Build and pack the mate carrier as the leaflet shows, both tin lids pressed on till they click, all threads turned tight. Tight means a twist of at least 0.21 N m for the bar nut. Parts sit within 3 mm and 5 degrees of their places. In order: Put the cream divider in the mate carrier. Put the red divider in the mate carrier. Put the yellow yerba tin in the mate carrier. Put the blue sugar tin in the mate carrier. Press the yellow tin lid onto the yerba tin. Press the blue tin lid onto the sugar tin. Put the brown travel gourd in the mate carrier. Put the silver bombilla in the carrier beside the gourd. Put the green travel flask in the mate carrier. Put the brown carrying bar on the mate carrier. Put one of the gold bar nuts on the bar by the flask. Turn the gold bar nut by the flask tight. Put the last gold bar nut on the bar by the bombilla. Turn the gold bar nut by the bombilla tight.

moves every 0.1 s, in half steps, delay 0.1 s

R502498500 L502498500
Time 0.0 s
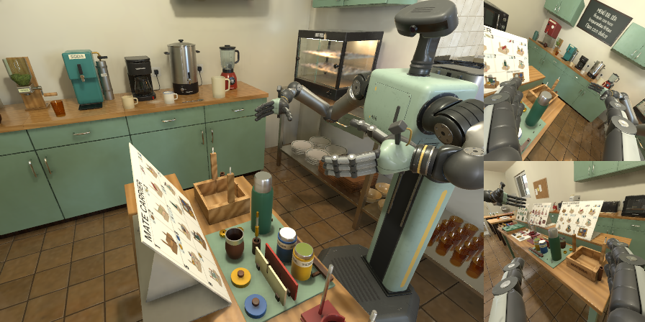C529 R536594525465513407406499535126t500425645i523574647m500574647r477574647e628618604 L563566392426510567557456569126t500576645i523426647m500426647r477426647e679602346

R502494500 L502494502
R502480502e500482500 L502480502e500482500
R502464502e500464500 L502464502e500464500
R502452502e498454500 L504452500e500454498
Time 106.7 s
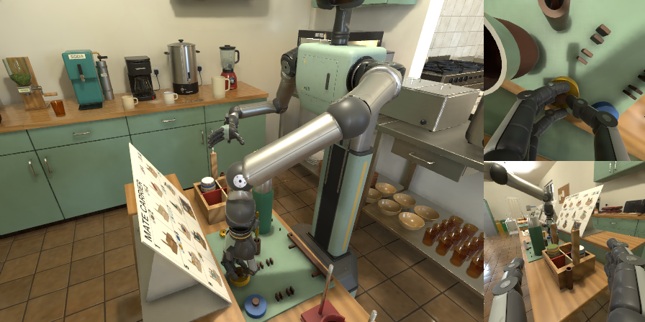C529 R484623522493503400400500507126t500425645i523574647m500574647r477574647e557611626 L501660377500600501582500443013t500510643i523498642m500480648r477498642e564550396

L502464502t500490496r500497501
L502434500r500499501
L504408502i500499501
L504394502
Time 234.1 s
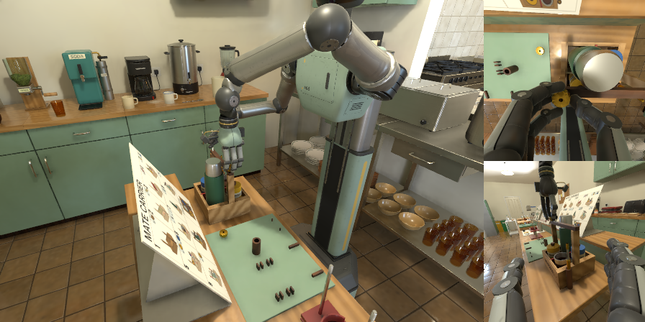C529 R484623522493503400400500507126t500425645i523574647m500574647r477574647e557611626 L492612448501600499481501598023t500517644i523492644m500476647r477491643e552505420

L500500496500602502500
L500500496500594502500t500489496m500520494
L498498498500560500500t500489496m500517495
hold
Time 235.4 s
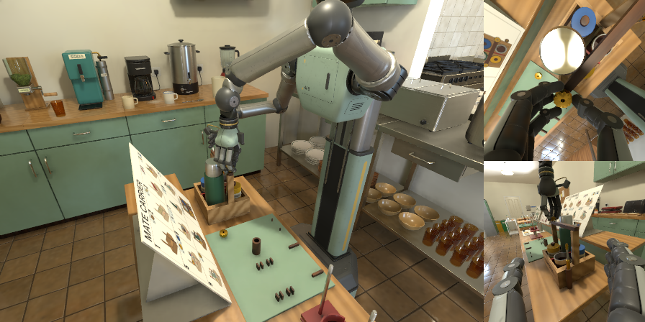C529 R484623522493503400400500507126t500425645i523574647m500574647r477574647e557611626 L491612447501600500551500586027t500521645i523490644m500476648r477490644e553503421

L502498498500462502500t500499500i500497500m500498500r500497500
L504498498500434500500t500504500i500494501m500495500r500494501
L506500497500410500500t500507500i500488502m500494500r500489502
L504500500500396500500t500508500i500488502m500496500r500489502
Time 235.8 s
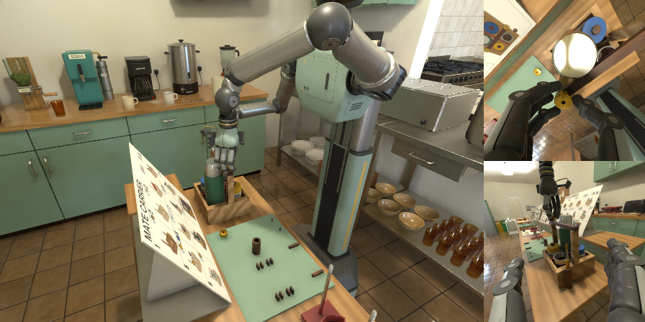C529 R484623522493503400400500507126t500425645i523574647m500574647r477574647e557611626 L491612447501600500516500599032t500523645i523486645m500473647r477486644e553506418

L504498500500396500500t500504500m500500499r500491501
L504498500500394500500i500495501m500502499r500495501
L504500500500396500500m500503500r500497501
L504500502500396500500e495520492
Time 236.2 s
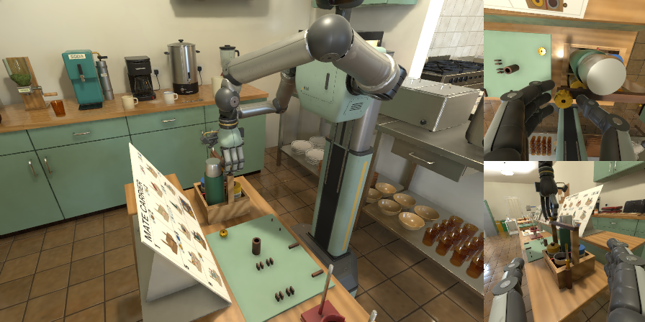C529 R484623522493503400400500507126t500425645i523574647m500574647r477574647e557611626 L491612447500600500442500582038t500528645i523475646m500472646r477475646e553512414

L502498500500394500500i500499500m500502500
L504498500500396500500
L502498500500394500500e496512498
L502500500500396500500e494502505
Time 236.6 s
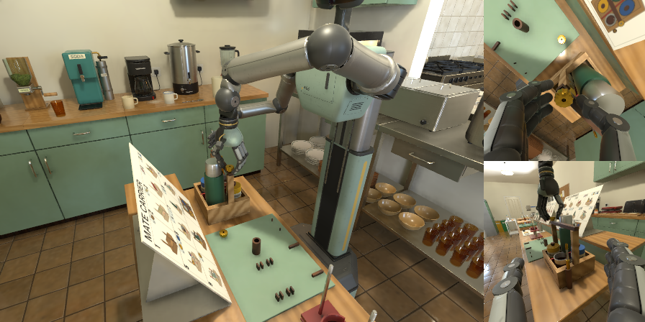C529 R484623522493503400400500507126t500425645i523574647m500574647r477574647e557611626 L491612447500600500403500526036t500528645i523474647m500474647r477474647e553515413

L502498502498394500500
L504498502500394500500e496502504
L502498500500396500500
L502498500500396500500e498496504
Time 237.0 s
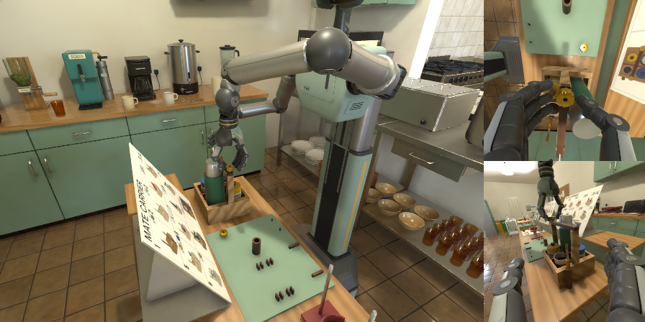C529 R484623522493503400400500507126t500425645i523574647m500574647r477574647e557611626 L491612447500600499418500442036t500528645i523474647m500474647r477474647e552516413

L504500500500394500500
L502498500500394500500e498498502
L502500498500402500500e498496504
L502498500500438500500
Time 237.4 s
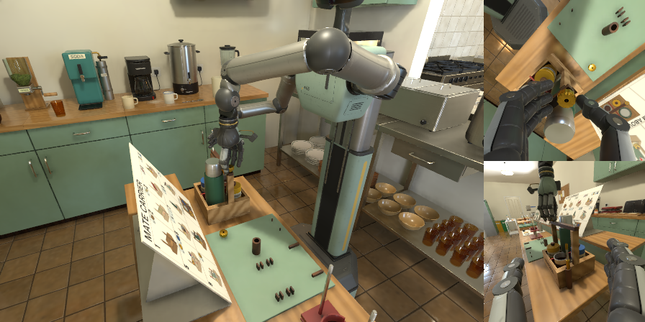C529 R484623522493503400400500507126t500425645i523574647m500574647r477574647e557611626 L491612447501600500483500402036t500528645i523474647m500474647r477474647e552515413

L504498500500478500500
hold
hold
hold
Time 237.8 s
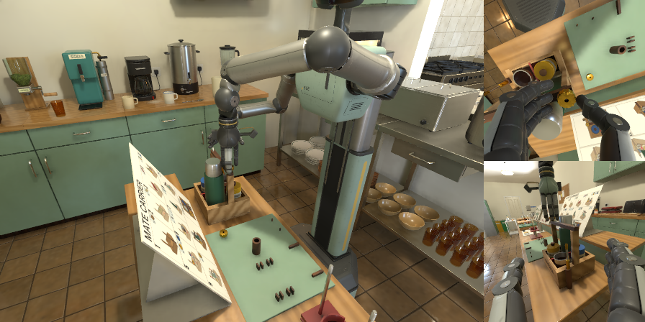C529 R484623522493503400400500507126t500425645i523574647m500574647r477574647e557611626 L491612447501600499501499400036t500528645i523474647m500474647r477474647e552515413

L504500496t500497500i500503500m500504500r500504500
L503500494t500493500i500507500m500507500r500507500
L502498496500504500500t500490500i500510500m500510500r500505500
L502498498500512500500t500495500i500505500m500505500r500505500
L504498498500530500500t500501500i500505500m500500499r500505500
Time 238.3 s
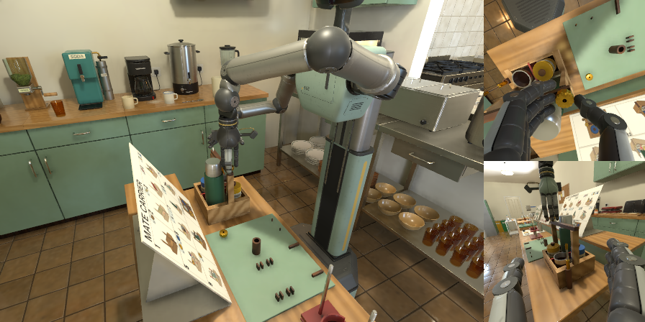C529 R484623522493503400400500507126t500425645i523574647m500574647r477574647e557611626 L491612447501600499498499400026t500522645i523481647m500479647r477480647e552515413

L504500498500550502500t500490496i500504498m500507497r500505498
L502500498500574502500t500479491i500509496m500513495r500509496
L502498496500592500500t500476489i500510496m500515495r500510496e500476514
L500498498500600500500t500481492i500506498r500506498
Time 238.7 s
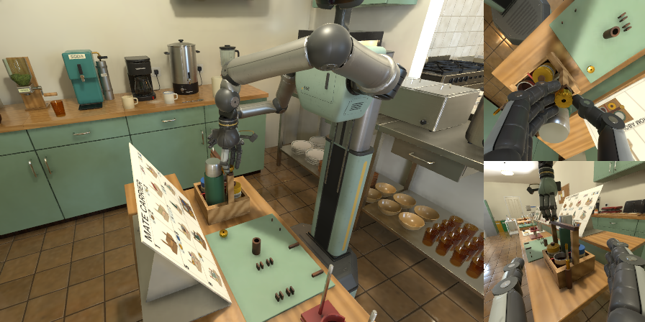C529 R484623522493503400400500507126t500425645i523574647m500574647r477574647e557611626 L491612446500600499456500410022t500518644i523488644m500478646r477488644e552512414

L502496500500604500500t500482492i500503499m500518495r500503499
L504496502500602500500t500482492m500520494
L504498502500602500500i500503499m500522493r500503499e498474520
L504496500500604502500t500483493i500502500m500521494r500502500
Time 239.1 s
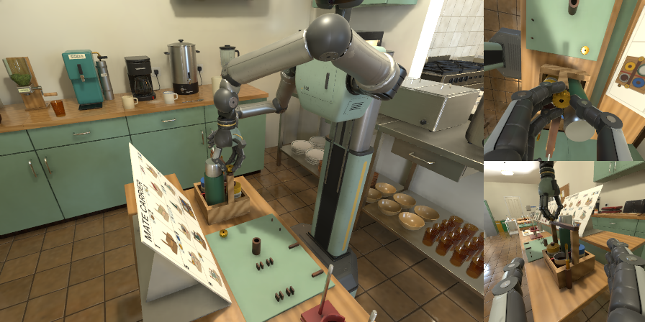C529 R483623522493503400400500507126t500425645i523574647m500574647r477574647e557611626 L490612446501600500406501465022t500516643i523493643m500477647r477492643e552507418

L504496500500604502500t500484493i500501500r500501500e499492508
L504498500500602502500t500485494i500499501m500520494r500499501
L504498498500602500500t500487495i500498501m500518495r500498501e498502502
L504498498500602502500t500488495m500517495
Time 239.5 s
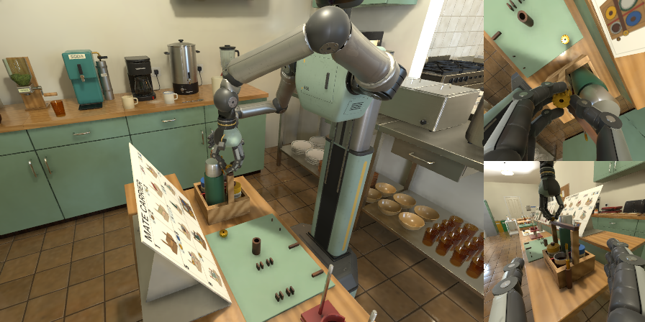C529 R484623522493503400400500507126t500425645i523574647m500574647r477574647e557611626 L490612447501600500409501541022t500516644i523494643m500477647r477493643e552505419

L504498498500602502500t500489496i500498501m500517495r500498501e500502498
L504498496500600502500t500490496i500498501r500498501
L504498496500602502500i500498501r500498501e500502498
L504498496500604502500t500491497i500498501m500515496r500498501e500506496
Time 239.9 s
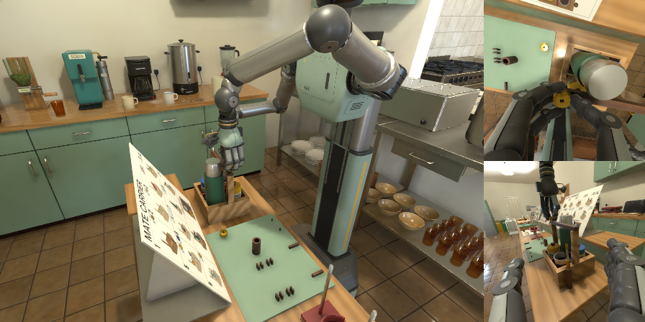C529 R484623522493503400400500507126t500425645i523574647m500574647r477574647e557611626 L491612447501600500462500592022t500518644i523492644m500478647r477491644e553505419

L502498496500602500500e500504498
L502498496500600500500m500514496
L502498498500594502500i500499500m500513496r500499500
L500498498500560502500t500491496
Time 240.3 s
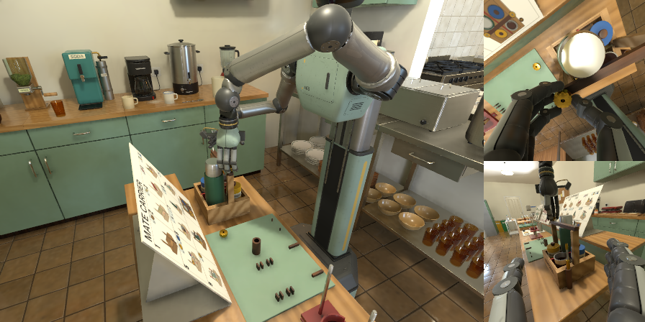C529 R484623522493503400400500507126t500425645i523574647m500574647r477574647e557611626 L492612447501600499535500594022t500519645i523490645m500478647r477490645e553503420

Li500498500r500499500
L500498498500504500500r500499500
Lt500490496i500499500
Lt500487495i500502499m500514496r500501499
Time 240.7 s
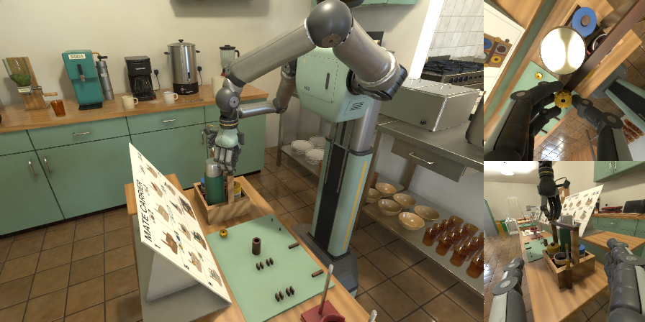C529 R484623522493503400400500507126t500425645i523574647m500574647r477574647e557611626 L492612447501600499552500585023t500519645i523489645m500479647r477489645e553502421

Lt500486494r500502499
Lt500489496m500511497
L498498496t500497499i500499500m500504499r500500501
L497500494500498502500t500501500i500498501m500500499r500498501
L498500496500494502500i500497501m500499500
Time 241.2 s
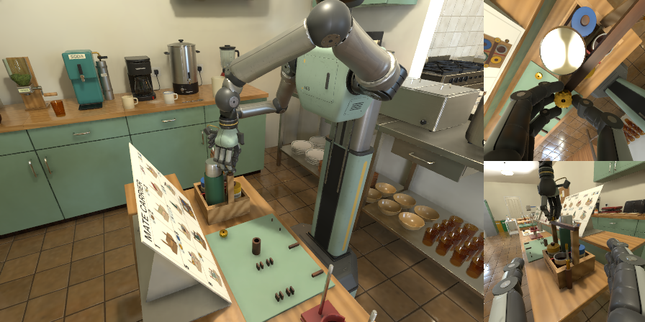C529 R484623522493503400400500507126t500425645i523574647m500574647r477574647e557611626 L491612447501600499552500585024t500521645i523490644m500479647r477489645e553502421

L500500496500490502500t500500499r500498500
L500500496500480500500i500498500m500498500r500498500
L500498498500464500500t500502500i500496500m500496500r500496500
L500498500500434500500t500505500i500490501m500494500r500490501
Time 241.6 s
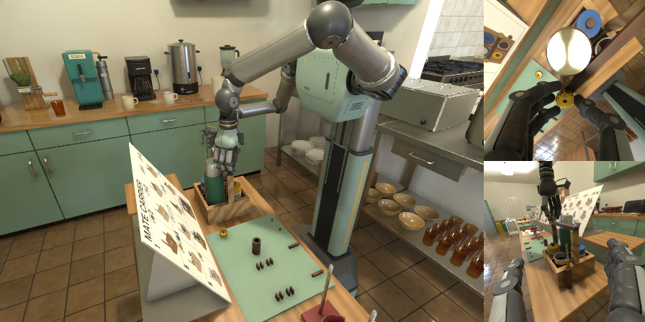C529 R484623522493503400400500507126t500425645i523574647m500574647r477574647e557611626 L491612446501600499539500592029t500523645i523487645m500476647r477487645e553504420

L502498498500408502500t500506500i500489502r500489502
L504500498500396502500t500505500i500491502m500499500
L506500499500396500500t500502500r500495501
L504498500500394500500t500499500i500497500r500497500
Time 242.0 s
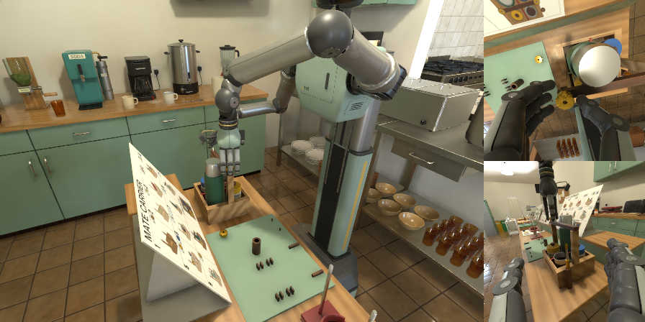C529 R484623522493503400400500507126t500425645i523574647m500574647r477574647e557611626 L491612446500600500467500594038t500529645i523476647m500473647r477476647e553509416

L504498500500396500500t500499500
L504500502500394500500e495522492
L502498500500394500500
L502498500500396500500
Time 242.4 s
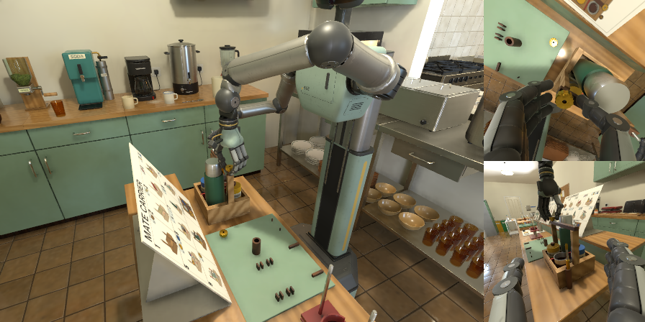C529 R484623522493503400400500507126t500425645i523574647m500574647r477574647e557611626 L491612446500600500410501544037t500528645i523474646m500473647r477474646e553514413

L504498500500394500500e498512496
L504500502500396500500e496502502
L502498502500394500500e496502502
L502500500500394500500e496500504
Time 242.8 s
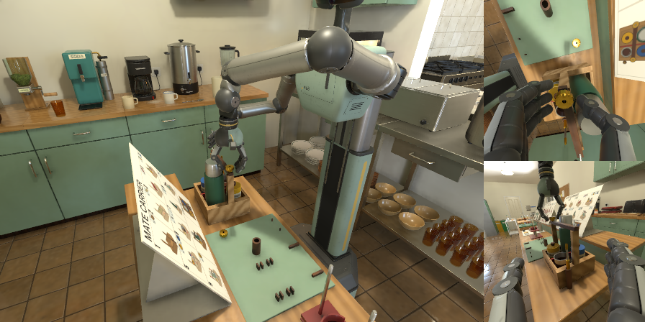C529 R484623522493503400400500507126t500425645i523574647m500574647r477574647e557611626 L491612447500600500405500468037t500528645i523474646m500473647r477474646e552516412

L502498498500396500500
L502498500500396500500e496500504
L504500500500394500500
L502498500500394500500e496500504
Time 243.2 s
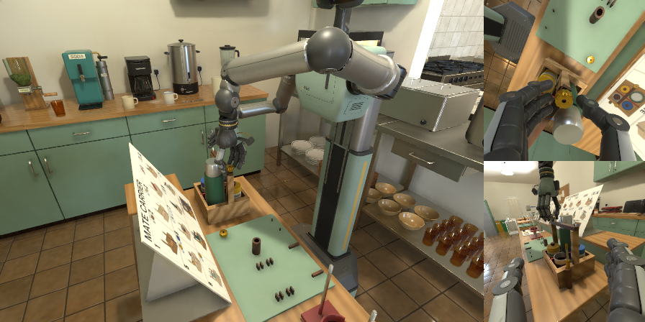C529 R484623522493503400400500507126t500425645i523574647m500574647r477574647e557611626 L491612447500600500447500415037t500528645i523474646m500473647r477474646e552516412

L502498500500402500500e498496504
L502498500500438500500
hold
hold
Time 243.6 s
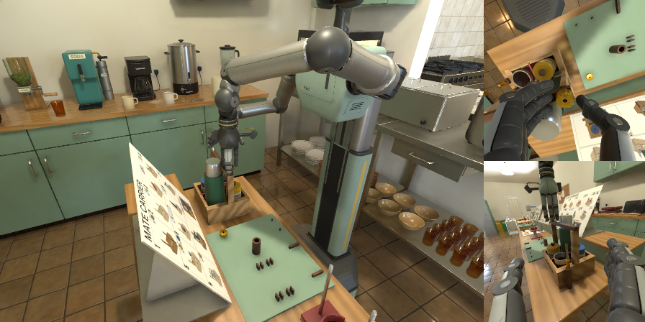C529 R484623522493503400400500507126t500425645i523574647m500574647r477574647e557611626 L491612447501600500501500400037t500528645i523474646m500473647r477474646e552516413

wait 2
Lt500496500i500503500m500505499r500503500
L502498500500502502500t500493500i500506500m500508499r500507500
L502498500500506502500t500490500i500510500m500511500r500510500
L502498498500514500500t500496499i500501500m500502500r500502500
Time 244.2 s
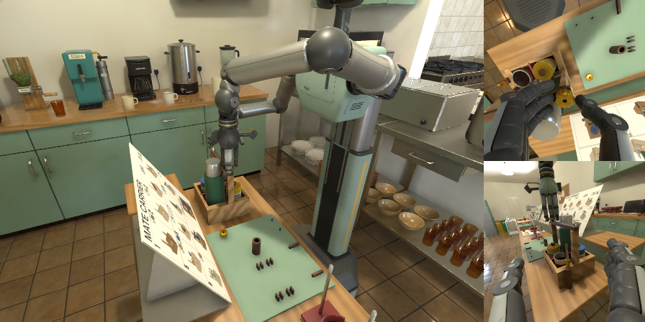C529 R484623522493503400400500507126t500425645i523574647m500574647r477574647e557611626 L491612447500600500500500400028t500524645i523478646m500478646r477478647e552516412

L502498498500530500500t500489495i500503498m500504498r500503498
L502500498500550500500t500480491i500507497m500510496r500507497
L502498498500574500500t500480491i500508497m500512496r500508497e499482512
L502496500500592500500t500487496i500505499m500512497r500504499
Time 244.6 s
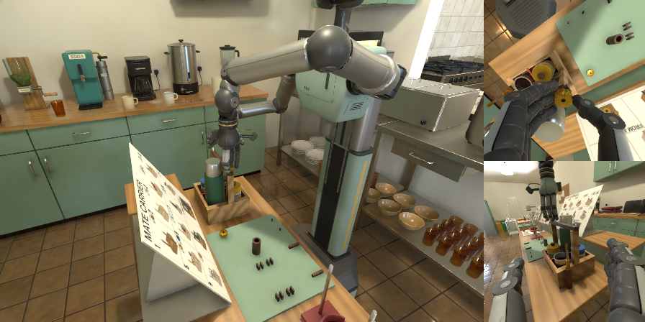C529 R484623522493503400400500507126t500425645i523574647m500574647r477574647e557611626 L490612446500600500472500404023t500519643i523485644m500478647r477485644e552514414

L504496500500602500500m500514496
L504498500500602500500t500486495i500502500m500516495r500502500
L502498500500602502500t500483493i500503499m500518494r500503499e498474518
L504498500500604502500t500481492i500504499m500519494r500504499
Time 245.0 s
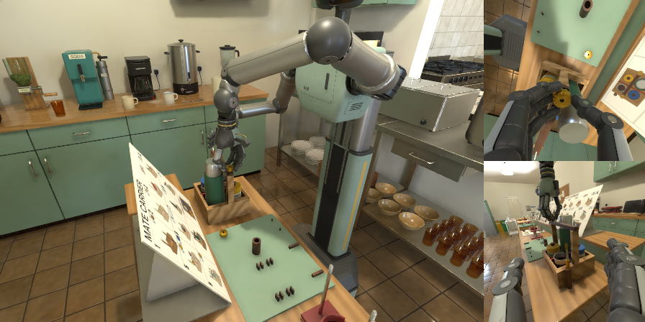C529 R484623522493503400400500507126t500425645i523574647m500574647r477574647e557611626 L490612447501600500415501448023t500518644i523488644m500477647r477489644e552509417

L504498500498604502500t500480490m500521493r500504498
L504498498498602500500t500479490i500505499m500523493r500505499e497492510
L504498498500600500500t500480491i500503499
L504498498500604502500t500481492i500502500r500501500e500502498
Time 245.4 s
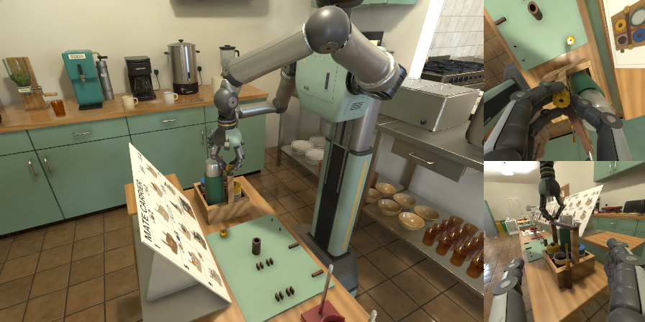C529 R484623522493503400400500507126t500425645i523574647m500574647r477574647e557611626 L490612447501600500402501522023t500516644i523493643m500476647r477493642e552505420

L506498495500604502500t500483493m500523493
L505498493500602502500t500485494i500499501m500520494r500498501e500504498
L503498494500602502500t500487495i500498501m500518495r500498501
L501498494500600502500t500488495i500497501m500517495r500497501e500504498
